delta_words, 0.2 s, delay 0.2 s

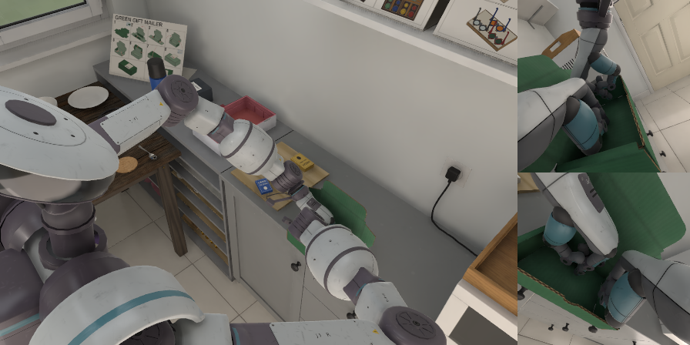R 235 1125 775, 15 97 -18, 80 -1 60, 0, tips 30 54 100, 26 59 153, 8 55 93. L 202 1139 853, 25 94 -22, -71 33 62, 0, tips 29 -54 100, 26 -60 154, 9 -55 93. Base. Camera 1958, -1 69 72, 100 1 0

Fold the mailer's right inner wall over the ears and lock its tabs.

R right 16 down 8 near 18 tipnear 7 ccw 1 tipright 5t501500500i499503501m500500500 L left 2 down 17 near 1 tipaway 1 tipleft 1t500500499i501505498m500500501 B500500500
